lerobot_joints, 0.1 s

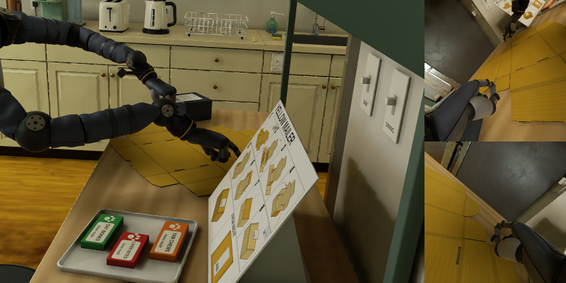R joints 59 14 -49 56 22 -48 31, 784 -127 885, 28 3 -96, 96 9 28, 0, tips 33 78 94, 29 110 121, 6 40 64, -10 38 59, -22 37 54. L joints 67 64 -80 98 75 -31 3, 596 270 895, 19 -10 -98, -82 53 -21, 0, tips 33 -78 94, 29 -110 121, 6 -40 64, -10 -37 59, -22 -37 54. Torso joints 678. Base. Camera 752 -1356 1425, 1 94 -35, 100 1 5
{"right_j1.pos": 58.9, "right_j2.pos": 13.8, "right_j3.pos": -48.7, "right_j4.pos": 55.9, "right_j5.pos": 22.2, "right_j6.pos": -48.3, "right_j7.pos": 31.3, "right_grip.pos": 0, "right_thumb_x.pos": 33.0, "right_thumb_y.pos": 78.0, "right_thumb_z.pos": 94.4, "right_index_x.pos": 28.9, "right_index_y.pos": 110.0, "right_index_z.pos": 120.9, "right_middle_x.pos": 5.6, "right_middle_y.pos": 40.2, "right_middle_z.pos": 63.6, "right_ring_x.pos": -9.8, "right_ring_y.pos": 37.8, "right_ring_z.pos": 58.7, "right_little_x.pos": -22.3, "right_little_y.pos": 37.4, "right_little_z.pos": 54.4, "left_j1.pos": 66.8, "left_j2.pos": 64.1, "left_j3.pos": -80.1, "left_j4.pos": 98.1, "left_j5.pos": 74.9, "left_j6.pos": -31.4, "left_j7.pos": 3.3, "left_grip.pos": 0, "left_thumb_x.pos": 33.1, "left_thumb_y.pos": -78.3, "left_thumb_z.pos": 94.2, "left_index_x.pos": 28.7, "left_index_y.pos": -109.9, "left_index_z.pos": 121.0, "left_middle_x.pos": 5.7, "left_middle_y.pos": -40.3, "left_middle_z.pos": 64.3, "left_ring_x.pos": -9.6, "left_ring_y.pos": -37.3, "left_ring_z.pos": 58.8, "left_little_x.pos": -22.1, "left_little_y.pos": -37.1, "left_little_z.pos": 54.2, "t1.pos": 677.6, "forward.pos": 0.0, "left.pos": 0.0, "turn_left.pos": 0.0}

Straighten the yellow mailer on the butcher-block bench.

{"right_j1.pos": 58.1, "right_j2.pos": 12.5, "right_j3.pos": -48.9, "right_j4.pos": 52.3, "right_j5.pos": 21.4, "right_j6.pos": -45.3, "right_j7.pos": 31.1, "right_grip.pos": 0, "right_thumb_x.pos": 32.6, "right_thumb_y.pos": 77.7, "right_thumb_z.pos": 94.6, "right_index_x.pos": 28.9, "right_index_y.pos": 109.8, "right_index_z.pos": 121.0, "right_middle_x.pos": 5.6, "right_middle_y.pos": 40.2, "right_middle_z.pos": 63.6, "right_ring_x.pos": -9.9, "right_ring_y.pos": 37.8, "right_ring_z.pos": 58.7, "right_little_x.pos": -22.2, "right_little_y.pos": 37.4, "right_little_z.pos": 54.3, "left_j1.pos": 64.9, "left_j2.pos": 62.5, "left_j3.pos": -80.9, "left_j4.pos": 94.8, "left_j5.pos": 77.5, "left_j6.pos": -29.7, "left_j7.pos": 0.1, "left_grip.pos": 0, "left_thumb_x.pos": 32.4, "left_thumb_y.pos": -77.9, "left_thumb_z.pos": 94.1, "left_index_x.pos": 28.8, "left_index_y.pos": -109.8, "left_index_z.pos": 121.1, "left_middle_x.pos": 5.7, "left_middle_y.pos": -40.3, "left_middle_z.pos": 64.4, "left_ring_x.pos": -9.7, "left_ring_y.pos": -37.4, "left_ring_z.pos": 58.8, "left_little_x.pos": -23.4, "left_little_y.pos": -37.7, "left_little_z.pos": 56.7, "t1.pos": 677.2, "forward.pos": 0.0, "left.pos": 0.0, "turn_left.pos": 0.0}
